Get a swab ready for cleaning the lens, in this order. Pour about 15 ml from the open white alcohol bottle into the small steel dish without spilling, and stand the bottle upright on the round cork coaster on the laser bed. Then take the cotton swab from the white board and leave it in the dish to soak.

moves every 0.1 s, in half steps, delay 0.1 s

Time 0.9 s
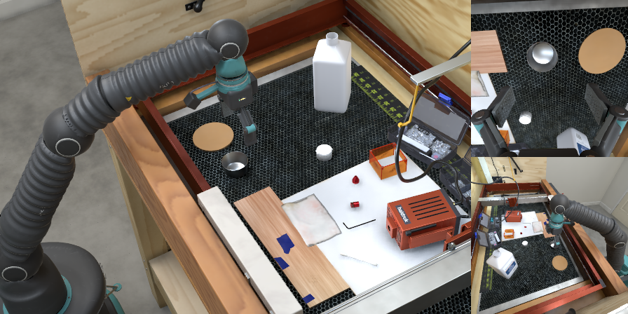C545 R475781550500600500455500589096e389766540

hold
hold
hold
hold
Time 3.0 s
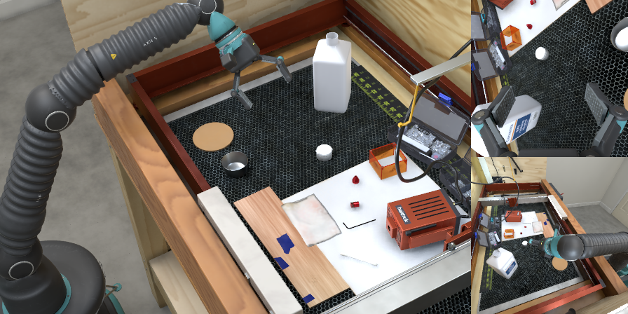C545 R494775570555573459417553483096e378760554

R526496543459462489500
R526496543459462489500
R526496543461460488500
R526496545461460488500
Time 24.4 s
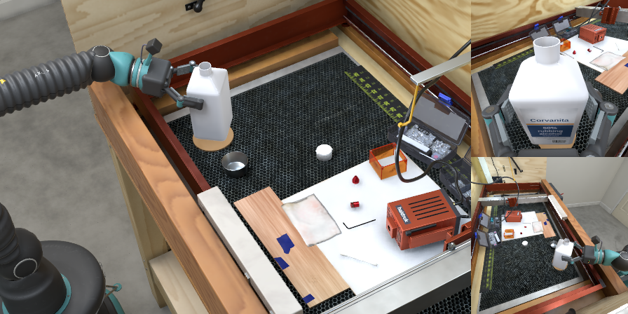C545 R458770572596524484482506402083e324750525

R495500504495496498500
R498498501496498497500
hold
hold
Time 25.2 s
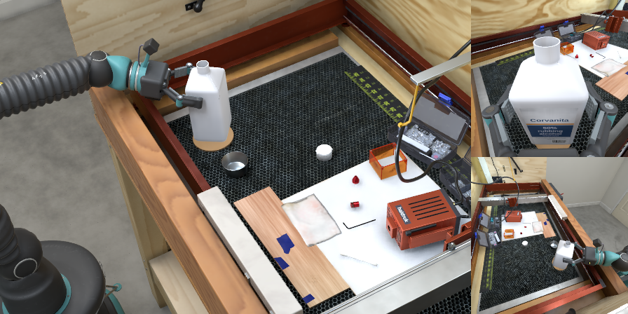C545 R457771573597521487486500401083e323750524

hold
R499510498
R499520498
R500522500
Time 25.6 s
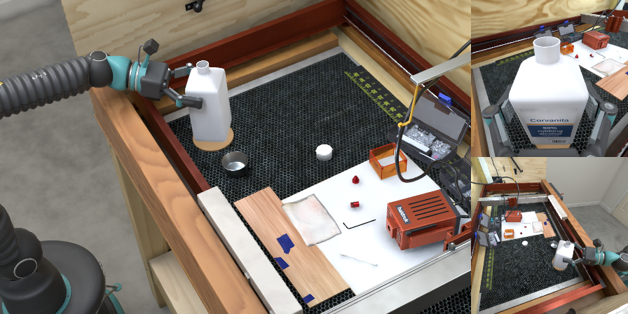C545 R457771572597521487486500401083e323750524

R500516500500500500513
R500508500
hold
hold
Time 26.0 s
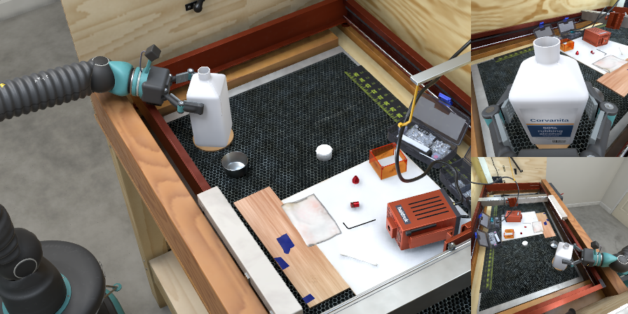C545 R457775572597522487486500401083e324750524

hold
hold
R500504500
hold
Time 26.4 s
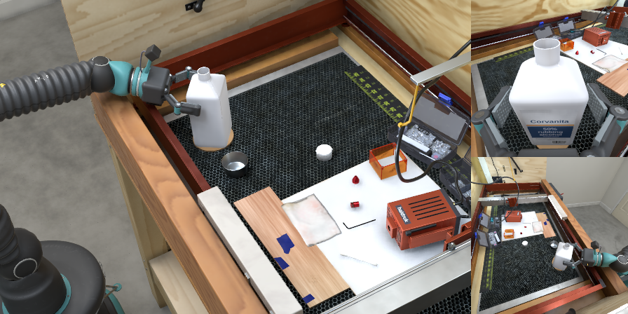C545 R457775572597522487486500401096e324750524

hold
R486492503500500504500
R469480504500500509500
R446464504502500513500
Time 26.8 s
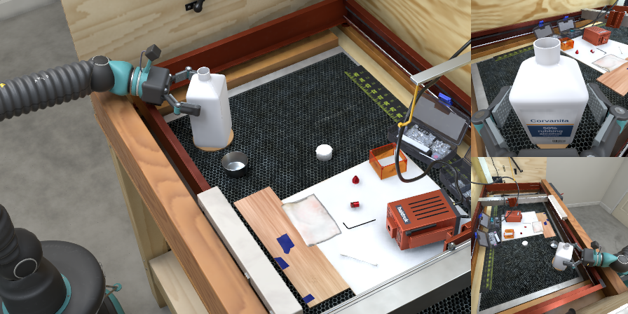C545 R456775573596524486486500401096e323750524

R432462498502500517500
R440466465503500514500
R462478427502500508500
R484486403500502504500
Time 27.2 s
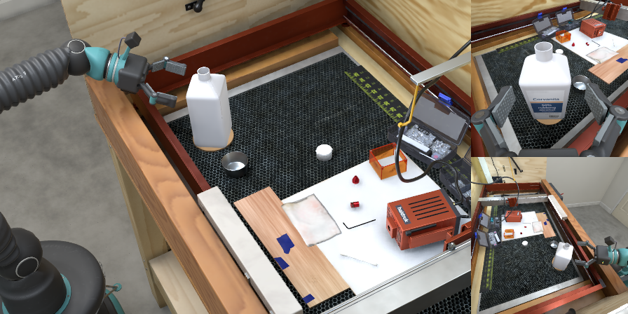C545 R444767571593533487486500401096e316752516

R502494399500502504490
R532504406503506505500
R558514418503510505481
R574522428502512508500
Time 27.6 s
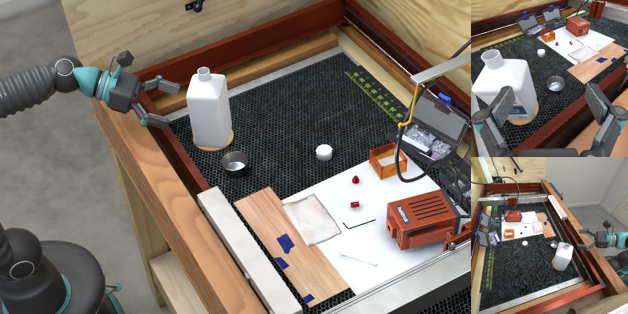C545 R444766550592536486484501401096e304755518

R578524433503512510472
R582526435503512510500
R583524437502512508484
R585524436502512508500
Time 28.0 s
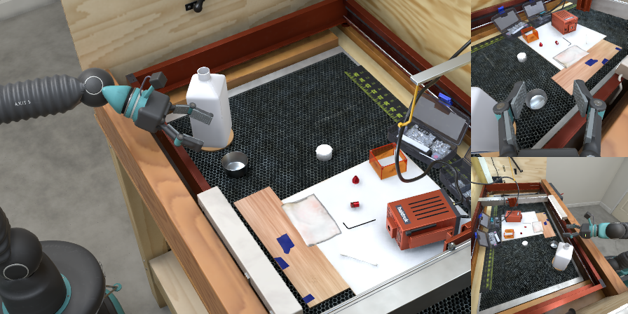C545 R460771535588543480477502403068e314751529

R585526436502512508490
R583526437502512508500
R583526437502512508490
R583526437503512510500
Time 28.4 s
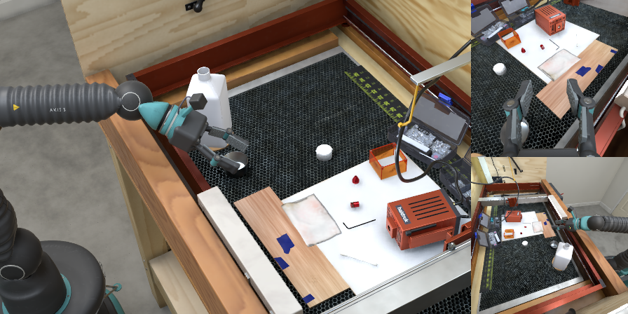C545 R477775522583549473469502405050e332749533

R583526437503512510489
R583524437502512508500
R583526437502512508489
R583528437503512510500
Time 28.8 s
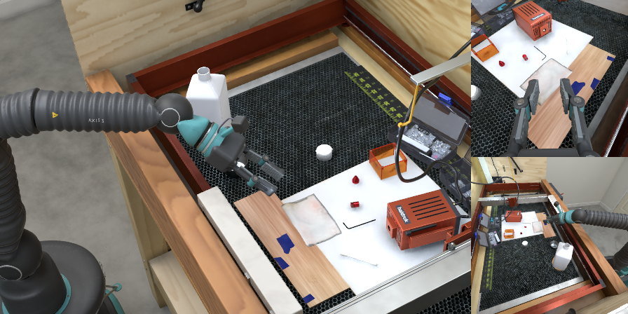C545 R494781508577555468461501408031e353750532

R581532438503510512497
R574538437505508515500
R566542439509506518500
R554542447509504518500
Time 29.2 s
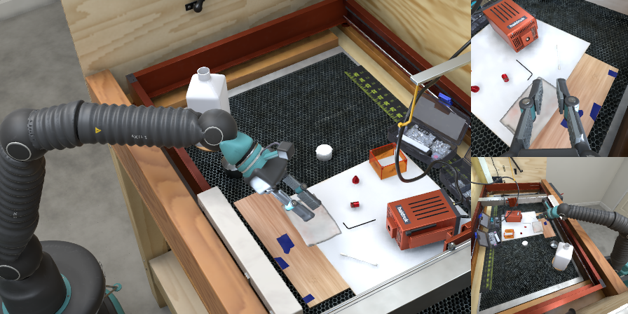C545 R510787494569563465454500411020e375757528

R541538456509502518500
R527526469507500514500
R519520480504500509500
R509510491502500504500
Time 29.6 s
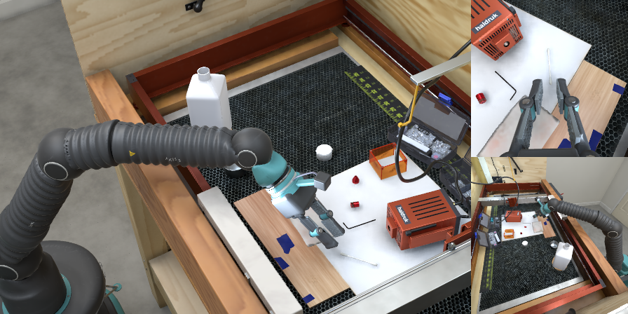C545 R519795484559574468453500412020e391765522

R505504496501500502500
hold
hold
hold
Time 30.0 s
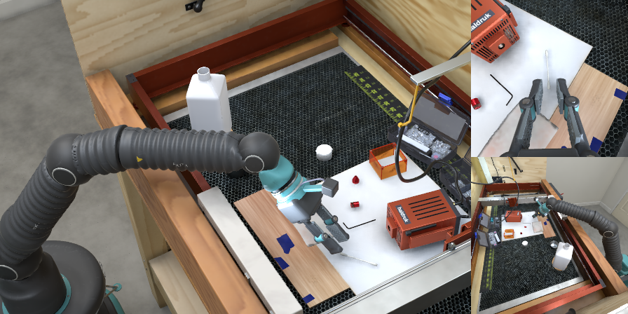C545 R521796483558576469453500412020e394767521

hold
R507510496
R517518494
R524524490500502500500
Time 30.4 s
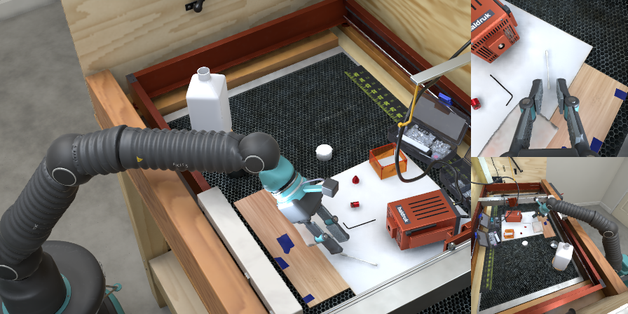C545 R521797483558575469453500412020e394768521

R522522491
R516518492
R511512495
R505506497
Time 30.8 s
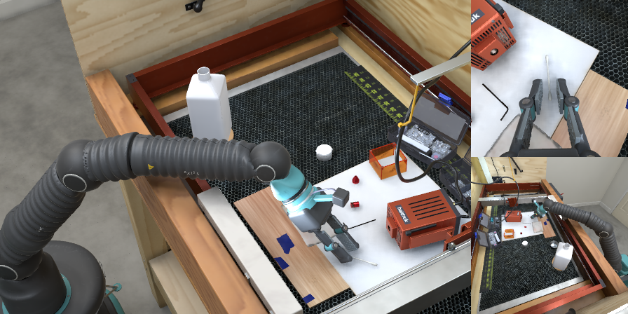C545 R525802481558576469452500412020e399771519

hold
R504506498500502500490
R504506498500502500490
R503506501500500500490
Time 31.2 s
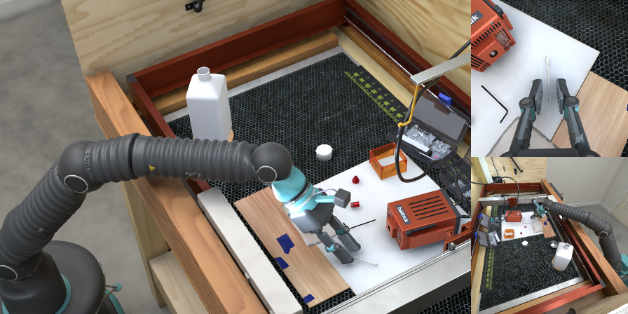C545 R526802480558575468451500413020e399771519

hold
hold
R502506499501500502485
hold
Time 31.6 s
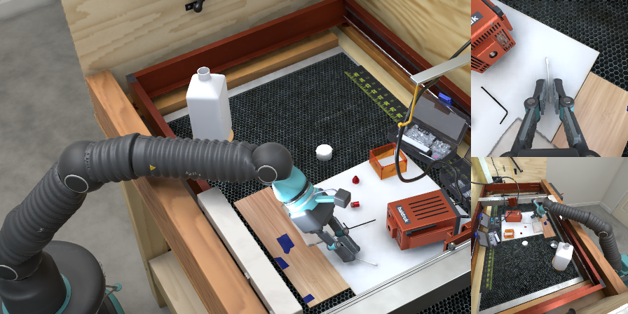C545 R526802480558575468451500413010e399771519

hold
hold
hold
R500506500500500500500
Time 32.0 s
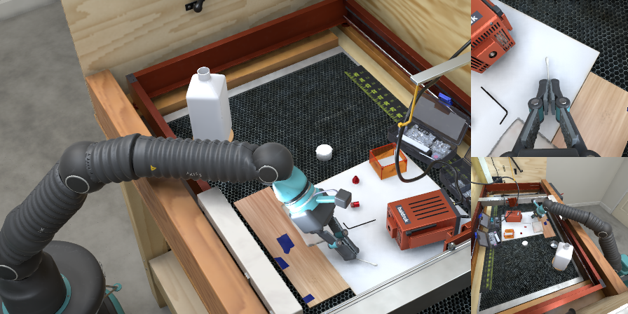C545 R526802480557575468451500413001e400772519

hold
hold
R487490511
R470476521501500502500
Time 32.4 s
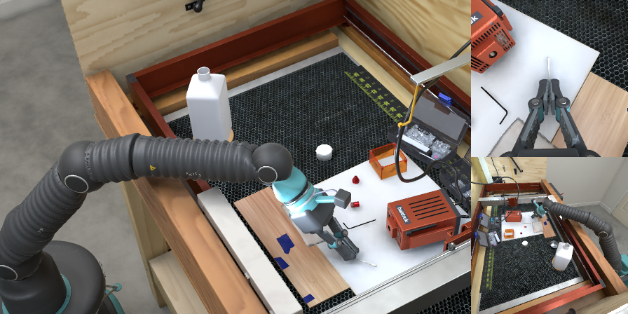C545 R526802480558575468451500413001e399771519

R453462536506502504500
R445462547511502508500
R439468561518504514500
R433474573522506518500
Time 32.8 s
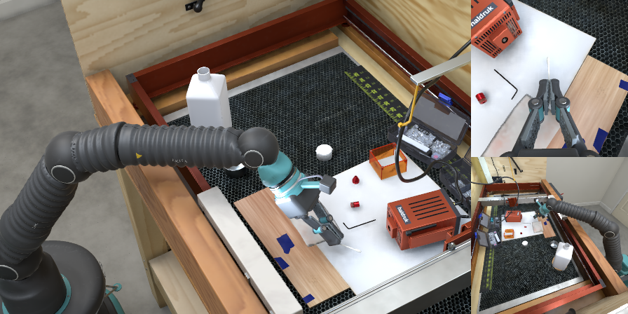C545 R518796487555578470451502413001e392766522

R431476578526508521500
R430476579526508521500
R430476579527508523500
R430476579528508522500
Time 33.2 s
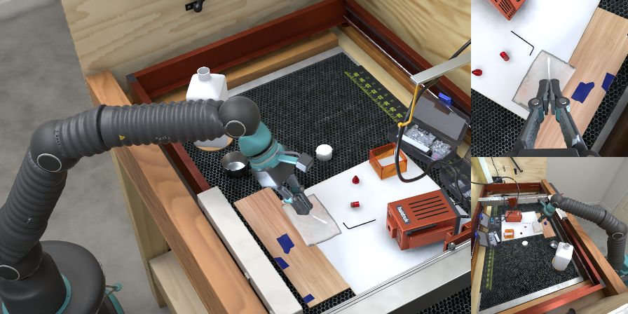C545 R504790503544588482445510417001e385762526

R430478579528508520500
R427478578526506521500
R428482580526506521500
R428486580526508521500
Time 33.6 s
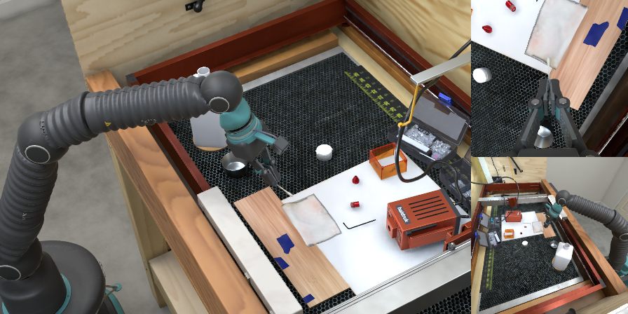C545 R489786520531595497439518423001e379758529

R428492580526508521500
R429496577525506519500
R437498567521504516500
R447500555518504514500
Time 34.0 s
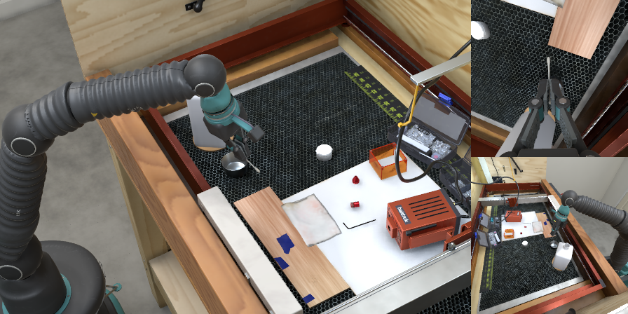C545 R475784537519597513432522430001e372755532

R462502541514504511500
R474500528511502508500
R487500515
hold
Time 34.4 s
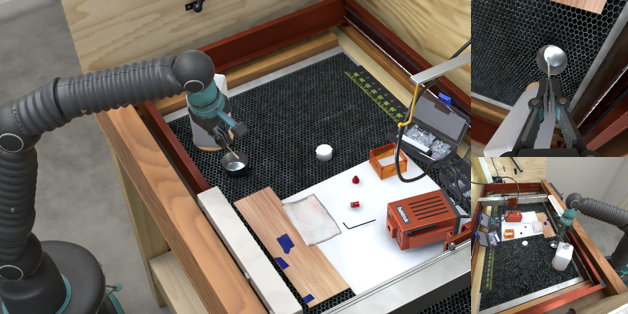C545 R466784546512597523429524434001e366753533

hold
hold
R503514496
R505528496
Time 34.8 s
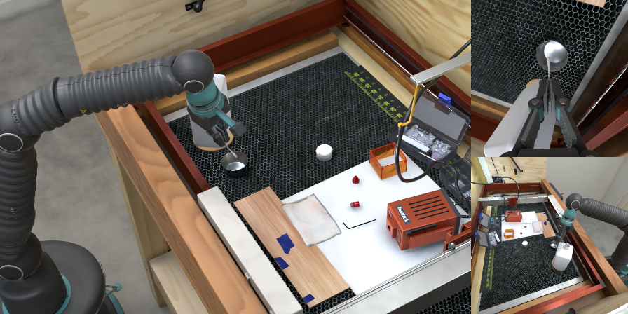C545 R466784547511597523429524434001e366753533

R507536496
R505534497
R505528497
R503520496500500500510
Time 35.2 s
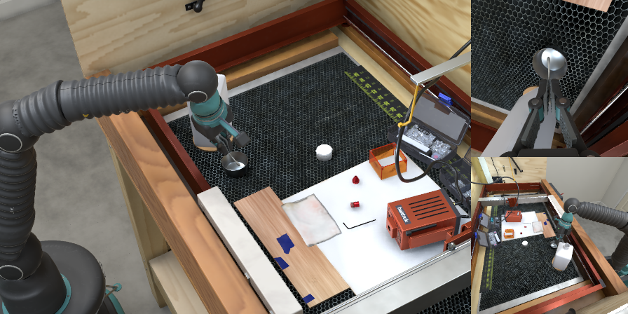C545 R467791546511597524429524434001e366753533

R501512497500502500508
R502504499
hold
hold
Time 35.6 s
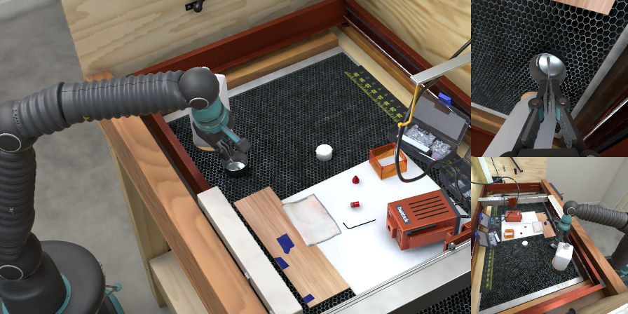C545 R467793545511597524428524435001e365753533

hold
hold
hold
R498480496
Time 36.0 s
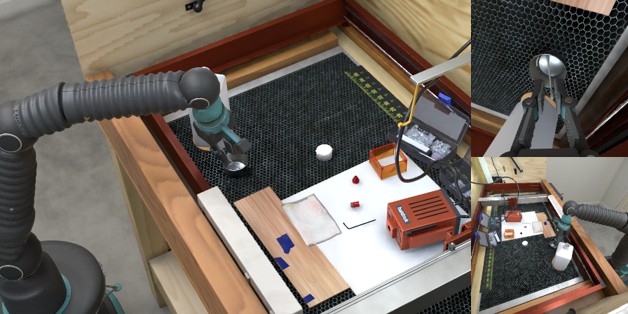C545 R467793545511597523428524435014e366753533

R496458493500500500525
R496440491
R496430493500498500540
R497420495500498500540
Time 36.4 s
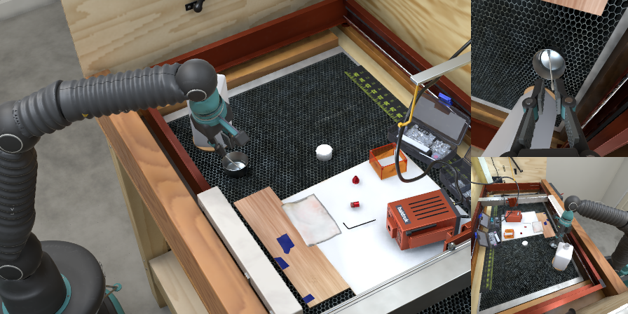C545 R467786544512597523428524435015e367754532

R498416496500500500540
R499430498500500500540
R500452500500500500531
R500476500
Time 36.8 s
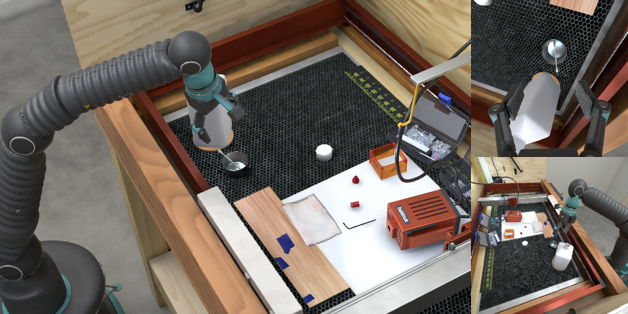C545 R466769543512597523429525434084e373756532

hold
hold
hold
hold
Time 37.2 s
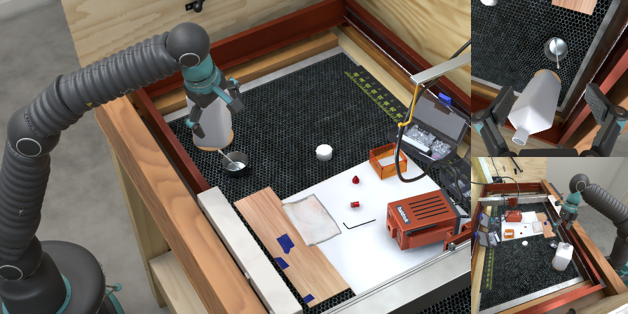C545 R466766543512597523429525434096e375757532

hold
hold
hold
hold
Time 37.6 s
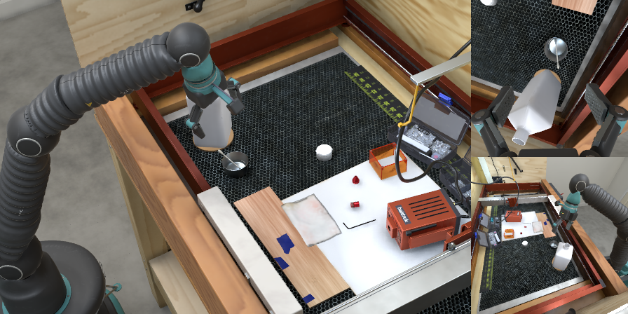C545 R466766543512597523429525434096e375757532

hold
hold
hold
hold
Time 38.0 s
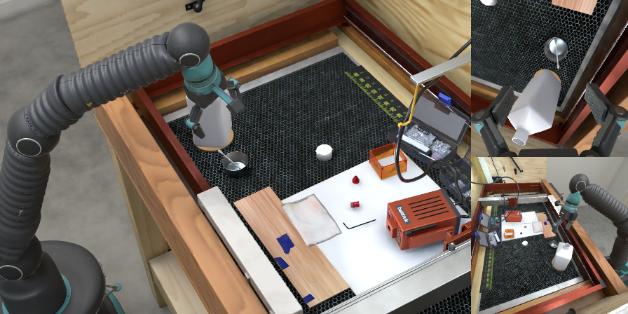C545 R466766543512597523429525434096e375757532

hold
hold
hold
hold
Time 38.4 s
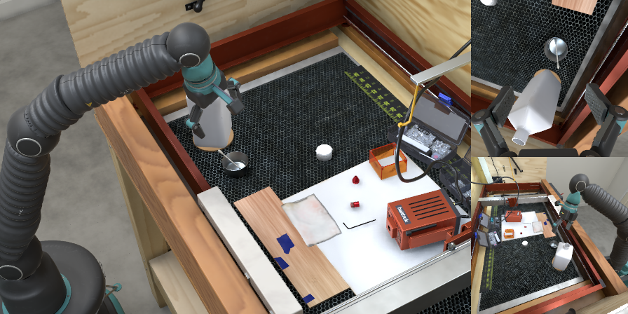C545 R466766543512597523429525434096e375757532

hold
hold
hold
hold
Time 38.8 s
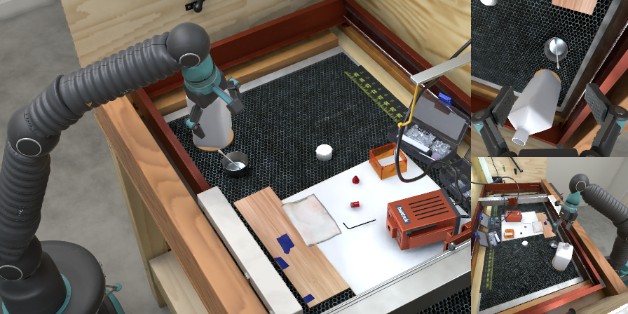C545 R466766543512597523429525434096e375757532

done
